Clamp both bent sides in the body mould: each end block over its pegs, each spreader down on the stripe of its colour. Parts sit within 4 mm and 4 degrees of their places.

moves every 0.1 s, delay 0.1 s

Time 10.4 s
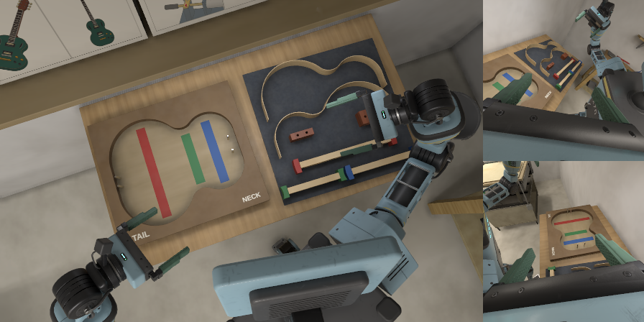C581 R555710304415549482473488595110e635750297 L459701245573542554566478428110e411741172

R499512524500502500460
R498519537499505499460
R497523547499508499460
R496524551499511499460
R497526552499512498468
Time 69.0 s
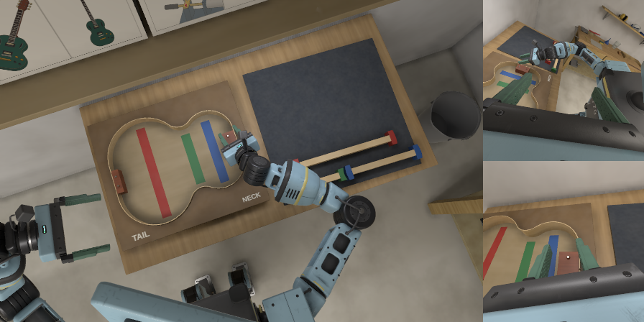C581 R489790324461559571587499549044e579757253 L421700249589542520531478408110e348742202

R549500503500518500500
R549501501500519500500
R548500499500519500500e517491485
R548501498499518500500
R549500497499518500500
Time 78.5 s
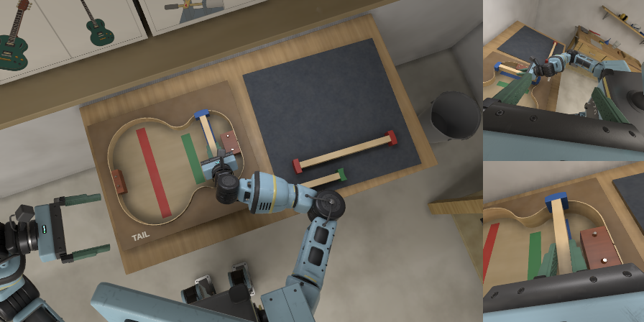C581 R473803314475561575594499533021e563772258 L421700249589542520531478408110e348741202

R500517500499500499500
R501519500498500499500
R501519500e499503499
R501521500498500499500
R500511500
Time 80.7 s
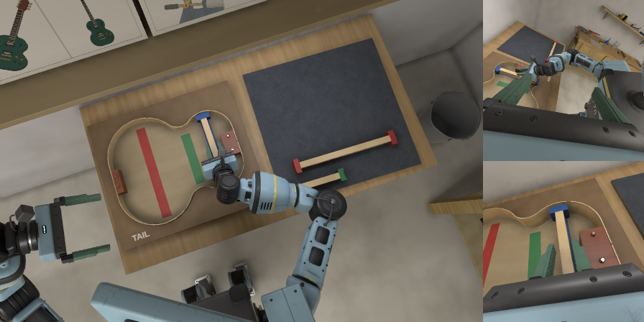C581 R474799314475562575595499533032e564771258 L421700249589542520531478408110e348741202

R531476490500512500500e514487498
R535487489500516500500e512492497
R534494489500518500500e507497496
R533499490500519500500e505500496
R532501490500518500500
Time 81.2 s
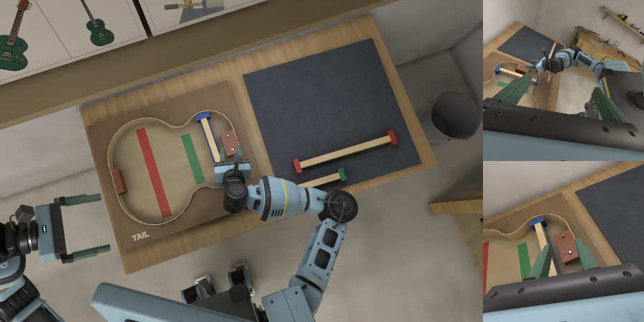C581 R491789309495561579600499507043e569765257 L421700249589542520531478408110e348741202

R532502489500518500500
R533500489500518500500e506492499
R532501488500518500500e507482502
R533501489500519500500e507482501
R532500488499519500500e507484500
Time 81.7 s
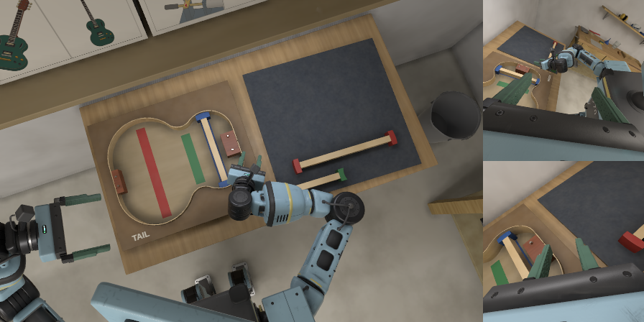C581 R509790302522561576596499473043e573762256 L421701249589542520531478408110e348741202

R532500488499518500500e507484499
R531501488499517499500e507475501
R531501488500517500500e505462502
R531500487500518500500e505460501
R532500486499519500500e503465499
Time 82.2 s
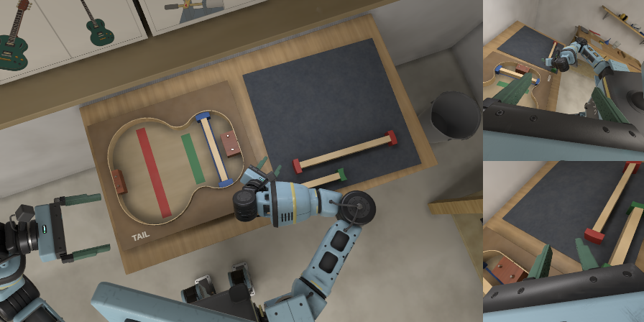C581 R526790296546561565582499443043e577749256 L421700249589542520531478408110e348742202

R532501486499519500500e503470497
R532501486499518500500e506475494
R531501486499518500500e505479494
R531502486500518500500e506484493
R530502486500518500500e508487492
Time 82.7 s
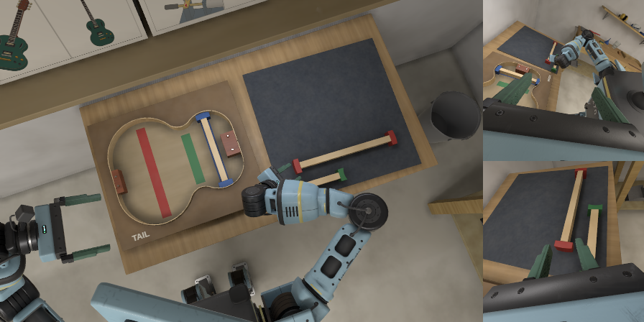C581 R544790289565561545558499418043e580733254 L421701249589542520531477408110e348741202

R530502486500518500500e509490491
R531509485499517500500e511500490
R530513487499515500500e513505489
R519517491500509500500e506506495
R507516497500504500500
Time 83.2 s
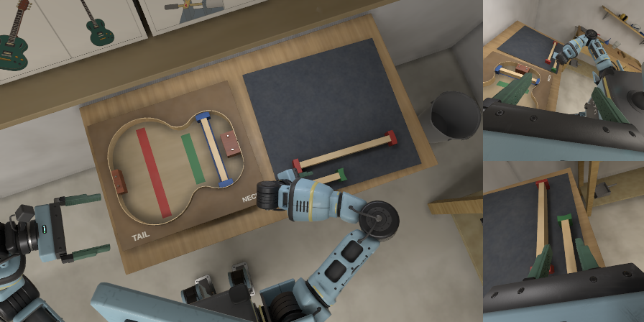C581 R560794281576561523530499405043e586730248 L421701249589542520531478408110e348742202

R501511499
R499504500
hold
hold
R503505501
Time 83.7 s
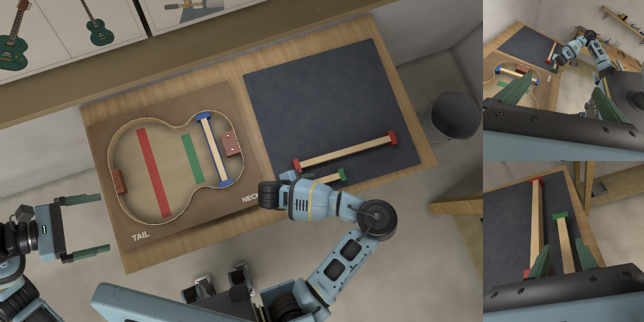C581 R561798281576561522529499404043e586732249 L421700249589542520531478408110e348741202

R507511503
R509517503
R509521503
R506521502e501514500
R502518501500500500490
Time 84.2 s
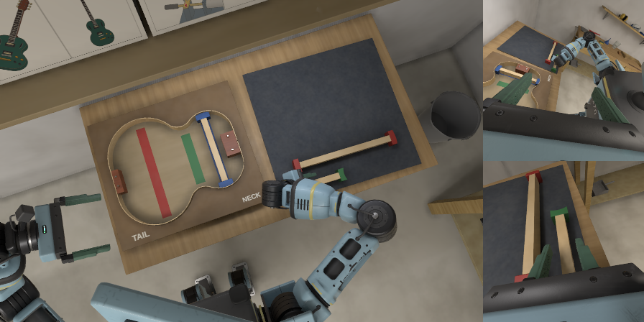C581 R564806282576561522529498404043e587735248 L421700249589542520531478408110e348741202

R500513500
R500508501
R500504500
hold
hold
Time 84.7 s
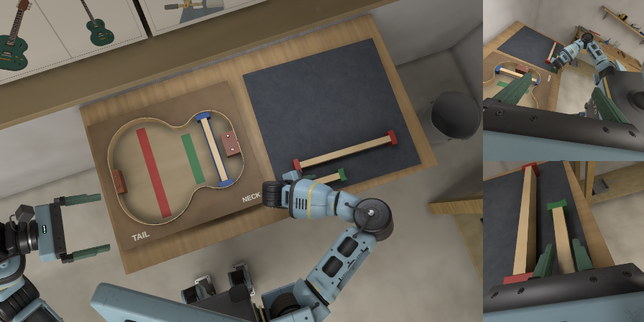C581 R565811282576561522529498404033e586738249 L421700249589542520531478408110e348741202

R500500500500500500466
hold
hold
hold
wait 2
R500489500
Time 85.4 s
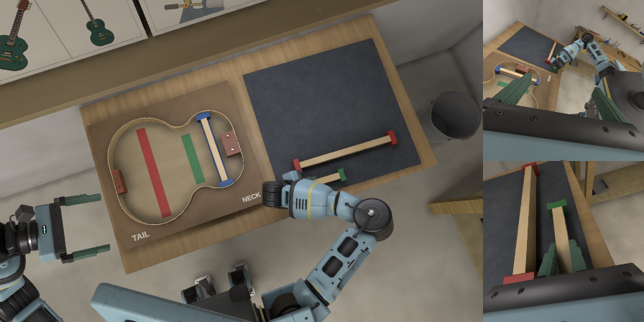C581 R565811282576561522529498404021e586738249 L421700249589542520531478408110e348741202

R500476500
R498462500
R494454501500499500500e506481493
R482459505501494500500e494476503
R470470509501489499500e484479512
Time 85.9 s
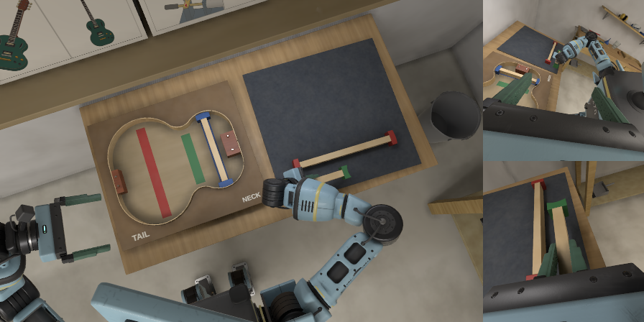C581 R563794283575561523530499405021e589733246 L421701249589542520531478408110e348741202

R463482511500485499500e478482516
R461492511500483499500
R461497511500483499500
R461499511500482500500
R460500512500482500500
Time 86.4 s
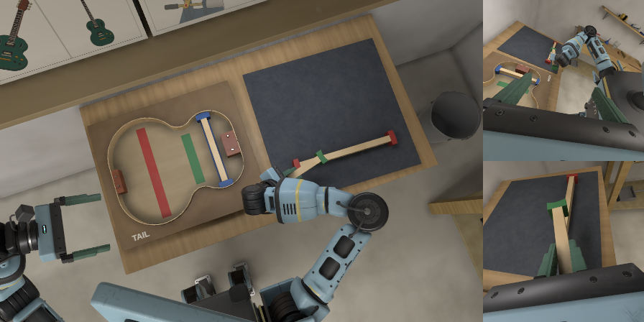C581 R542787288566560545557498418021e578725254 L421700249589542520531478408110e348741202

R460500511500482500500
R460500511501482500500e477494512
R460499511501482500500e477492510
R460499510500482500500e478494509
R460500510500482500500e480496508
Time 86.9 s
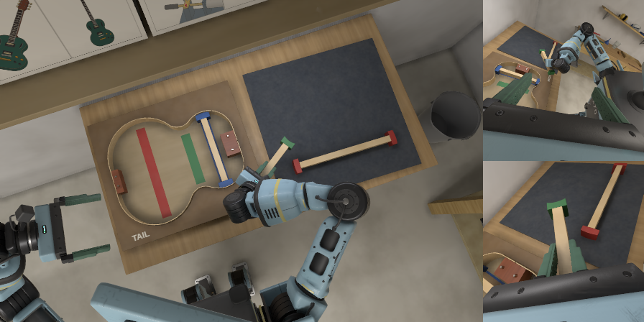C581 R520787294548560565581498442021e565722261 L421701249589542520531477408110e348741202

R459499510501482500500e480495507
R459500510500482500500e481495506
R459499510500482500500
R459498509501482500500
R459500508501482500500
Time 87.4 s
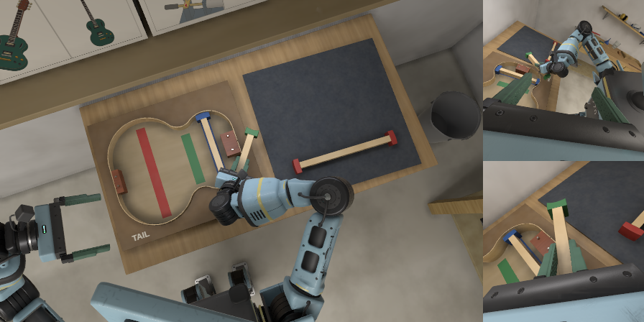C581 R495787300521559578597498476021e553719265 L421700249589542520531478408110e348741202

R459499509500482500500e486496503
R459499509500482500500e486497503
R459499508501482501500e487499503
R459499508501482501500e487498502
R459500508500482500500
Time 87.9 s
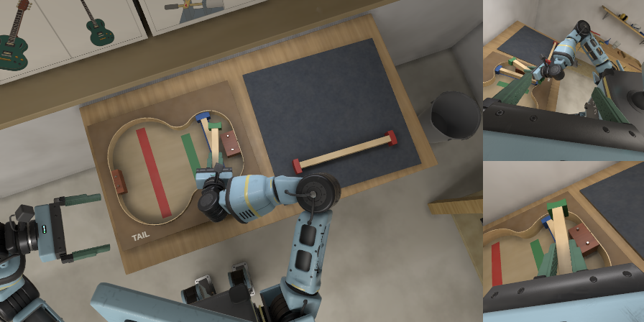C581 R475787304496559581600499506021e546719267 L421700249589542520531478408110e348741202

R459502508500483500500
R460505507501485500500
R469512505501490500500e481508504
R480518504500495501500e483511504
R490518503500498501500
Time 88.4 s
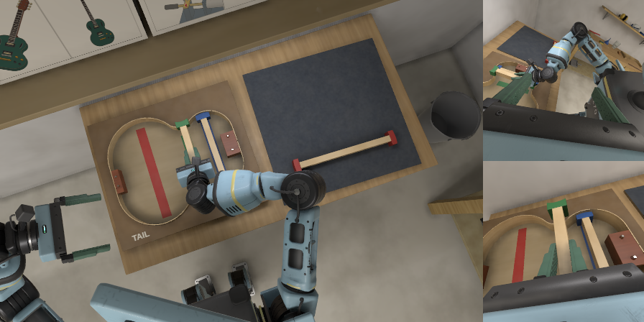C581 R455791308476558578595498531021e537721269 L421700249589542520531478408110e348741202

R498517500
R500504501
R501503499
hold
hold
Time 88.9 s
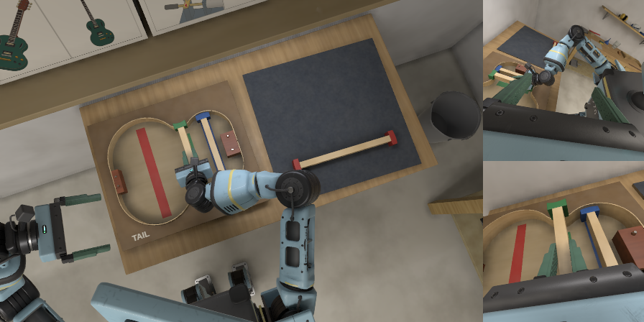C581 R453796308474558577595499532021e534725270 L421700249589542520531478408110e348741202

R500504500
R500507500
R500507500
R500505500
R501504499
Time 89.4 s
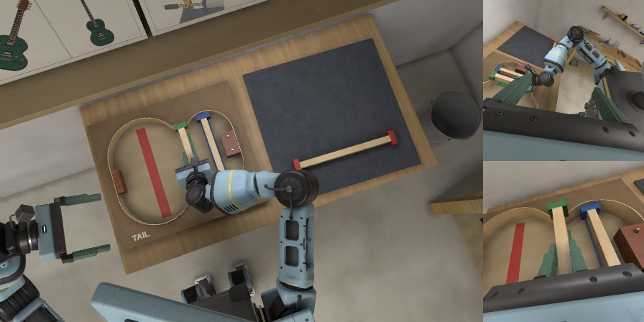C581 R453799308474558577595499532021e534727270 L421701249589542520531478408110e348741202

R501504498499500500500
R501506499498499499500
R500508500498499499500
R500506501e497500500
R500504500499500500500
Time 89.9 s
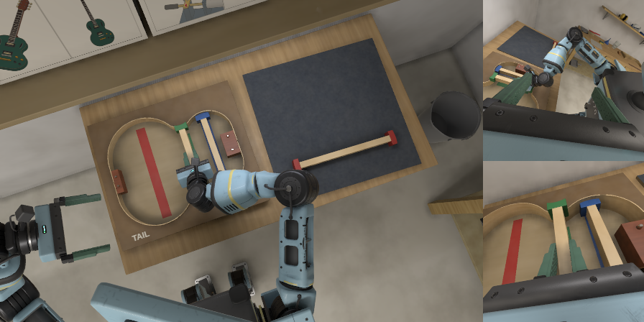C581 R453802308474560576594498533021e534729270 L421700249589542520531478408110e348741202

hold
hold
R500508500
R500514500
R500519500498500499500
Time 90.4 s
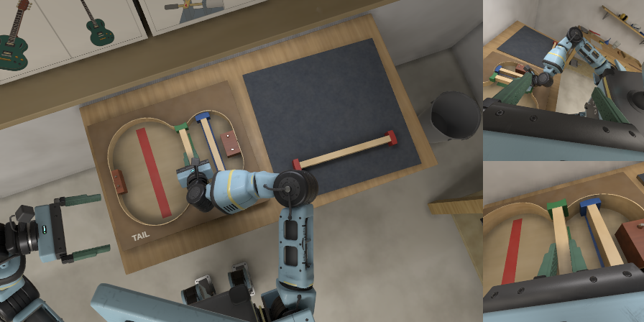C581 R453802308474560576594499533021e533728270 L421700249589542520531478408110e348741202

R500523500497500499500
R501524500497500499500
R501523500e496510501
R502520501497500500500
R501515501
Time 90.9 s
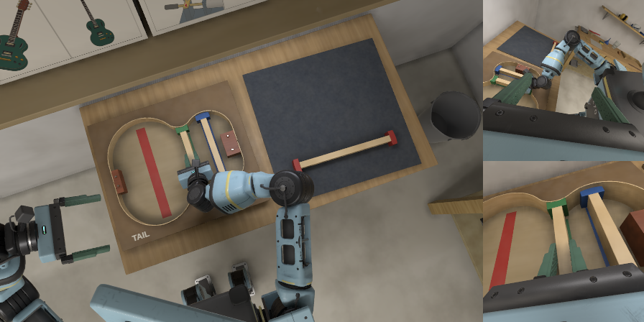C581 R453810308475561575594498533021e531733271 L421700249589542520531478408110e348741202

R502511501
hold
hold
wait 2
R501505500
R501502500500500500513
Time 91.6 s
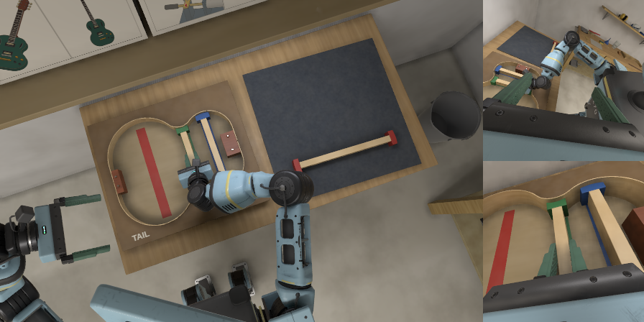C581 R453811308475562575594499533021e531734271 L421700249589542520531478408110e348741202

R500501500
hold
hold
hold
hold
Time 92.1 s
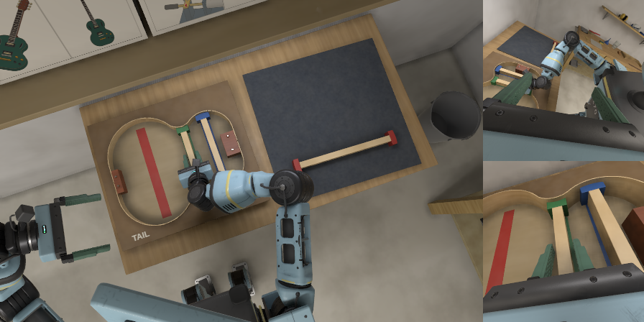C581 R453811308475562575594499533034e531734271 L421700249589542520531478408110e348741202

R500489500
R501475500e506481498
R505461500e511473496
R511455499500502500509e517470494
R527463501500507500500e524476493
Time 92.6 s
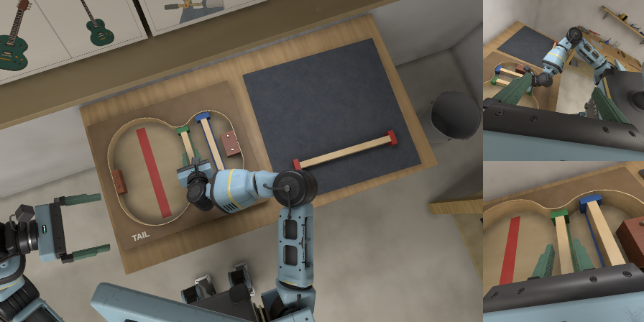C581 R454801308475562575594499533034e534727270 L421701249589542520531478408110e348741202

R543477502500512500500e528483492
R551490503500516500500e529491494
R552495503500518500500e526497494
R554503501499519499500e525504495
R552499503500519500500e525502494
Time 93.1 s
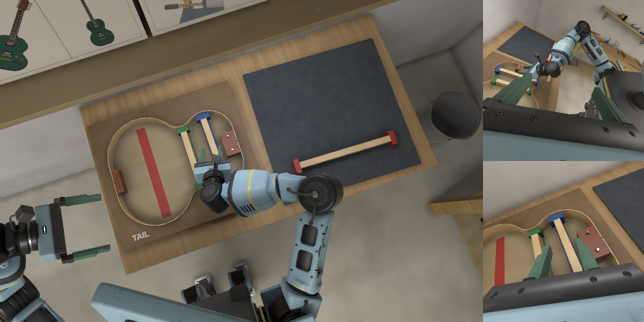C581 R476790309492562578599499510043e549720266 L421701249589542520531477408110e348742202

R553501502500518500500e524503493
R553501501500518500500
R552500501500519500500e529512491
R552501501500519499500
R553501501500518499500
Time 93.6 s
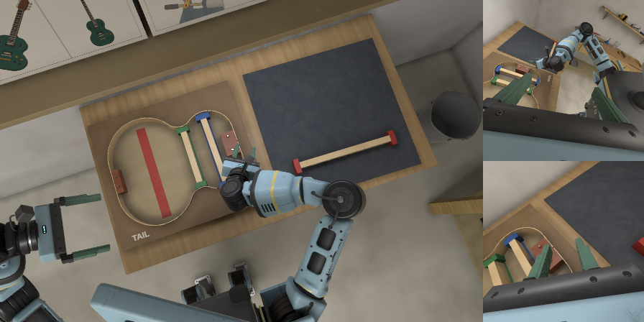C581 R505789310520562576597500475043e564723262 L421701249589542520531478408110e348741202

R552499501501518500500
R552501499500519500500e523504487
R552501499500519499500e521502487
R552500500500518499500
R552501500500518500500
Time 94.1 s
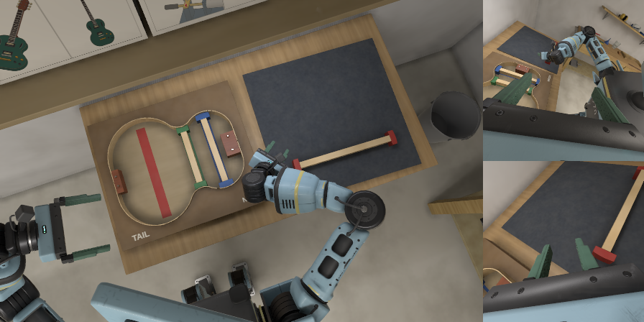C581 R534789310545561565583499444043e578726255 L421700249589542520531478408110e348741202

R551500499500519500500
R551500499500519500500e517505486
R551500499500518500500e516504486
R550500499500518500500
R551502498500518499500
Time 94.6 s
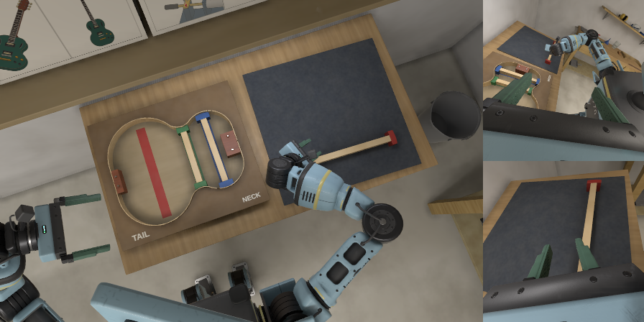C581 R562789310564561546558499419043e589730246 L421700249589542520531478408110e348741202

R550502498500518499500
R546508499500516500500
R540513499500512500500
R524517499500507500500
R508517500500503500500
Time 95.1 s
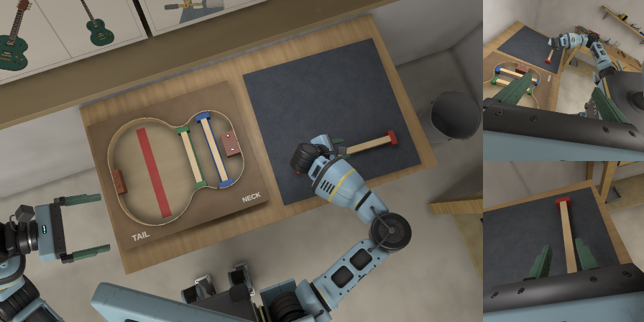C581 R588793309576561524531499405043e595735240 L421700249589542520531478408110e348741202

R500511500
hold
hold
hold
R503505502e500505500
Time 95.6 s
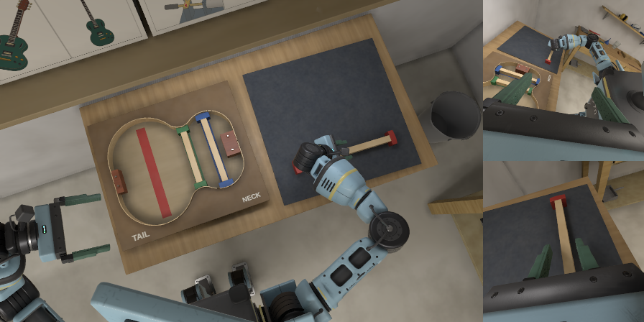C581 R590798309576561522529499404043e594736241 L421700249589542520531478408110e348741202

R507511503e501509499
R509518503
R509522503
R505521502
R502518501500500500490
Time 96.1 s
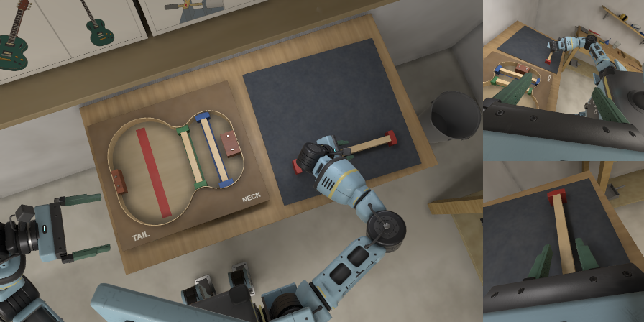C581 R594807310576561522529498404043e593740242 L421701249589542520531477408110e348741202

R500513500
R500508500
R500504500
hold
hold
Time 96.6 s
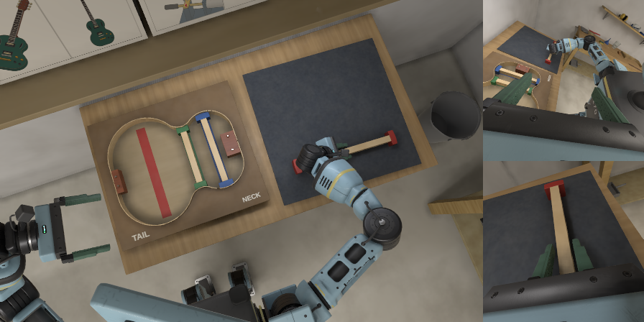C581 R594811311576561522528498404033e592741243 L421700249589542520531478408110e348741202

R499500500500500500466
hold
hold
R500500500
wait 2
R500487500
R500473500
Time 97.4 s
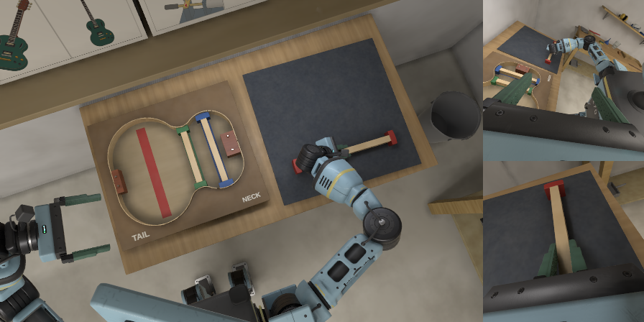C581 R594811311576561522528498404022e592741243 L421700249589542520531478408110e348741202

R498459499
R493453498500499499500
R477459498500495499500
R460471498500491499500e496489505
R449484498500487499500e491489511
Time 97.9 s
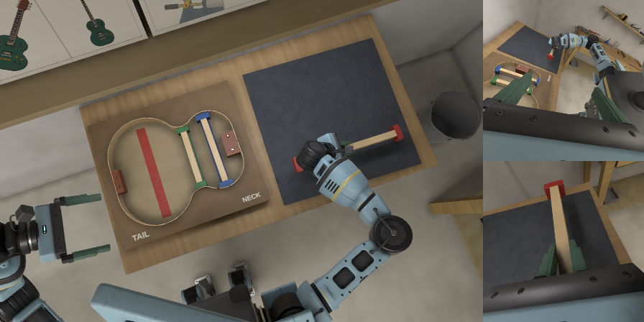C581 R589792310575561524532498405022e596737239 L421700249589542520531478408110e348741202

R446493498500486500500
R445498497500485500500
R445499497500485500500
R445500497500485500500e480493519
R444500497500485500500e475492521
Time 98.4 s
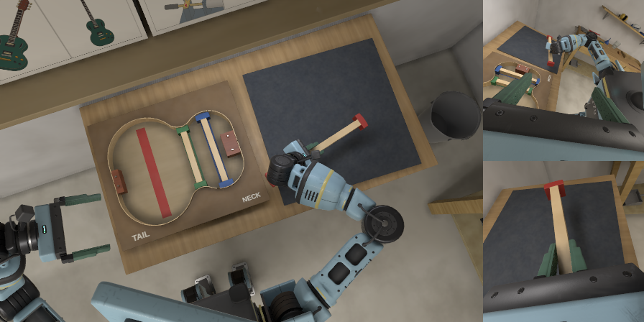C581 R560787308567560544556498417022e588733247 L421700249589542520531478408110e348741202

R443500497500484500500e473492521
R444500497500484500500
R445500497500485500500
R444499496500485500500
R443499496500485500500e466494518
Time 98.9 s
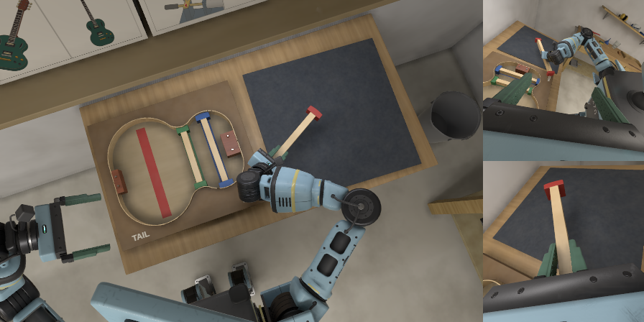C581 R529787307551560561577498437022e574730258 L421700249589542520531478408110e348741202

R443500496500485500500e466493516
R443499496500484500500e466495514
R444500496500484500500e465497512
R444500496500485500500e464499511
R443498496501485501500e464498509
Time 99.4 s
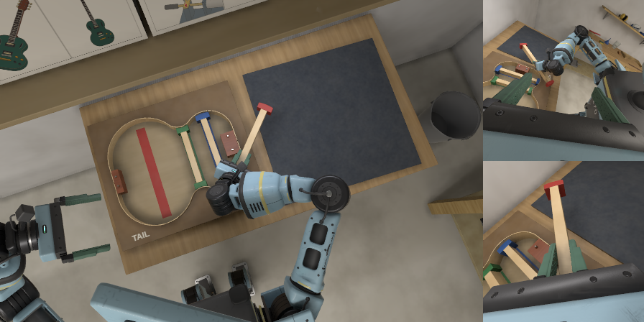C581 R498788304531561573592498462022e554728267 L421701249589542520531477408110e348742202

R443500494500485501500e464499507
R444498495501485500500e465498505
R443499495501484500500e464498503
R443500495500484500500
R443498495500484500500
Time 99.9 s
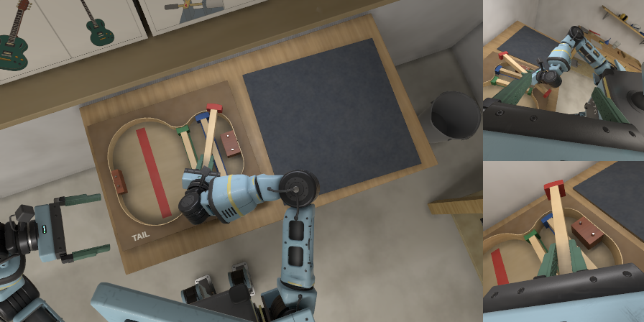C581 R467788301509560579599498490022e534727270 L421701249589542520531477408110e348741202

R444499494500485500500
R444499494501485501500e466501497
R443500494501485501500e468501496
R446501494500485500500e469503495
R451504495500487500500e470505494
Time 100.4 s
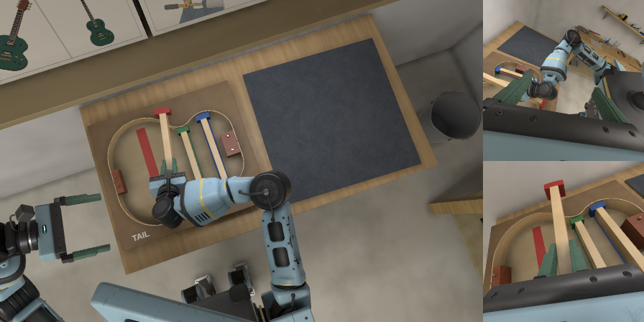C581 R435787298486560579598499519022e515729269 L421700249589542520531478408110e348741202

R462511496500492500500
R475518498500496500500
R489519499
R497515500
R500508500
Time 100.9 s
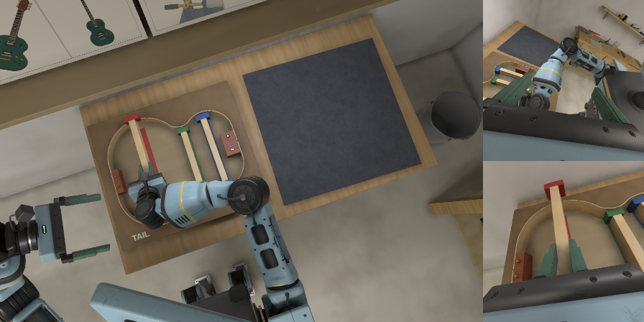C581 R417794296475560576595498532022e503734267 L421701249589542520531477408110e348741202

R501503500
hold
hold
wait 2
R500503500
R500506500501500501500
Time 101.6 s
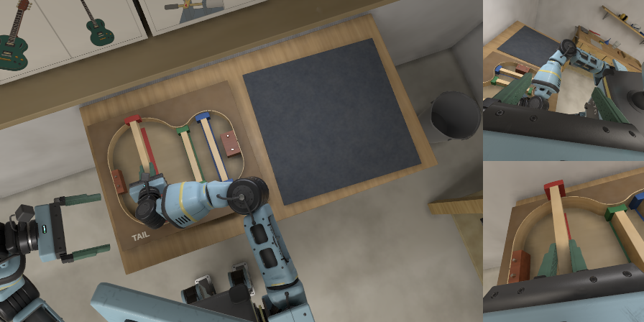C581 R417797296475560576595499532022e503736267 L421700249589542520531478408110e348741202

R500506500
R500505500
R501504499
R501505498
R500506499499500500500
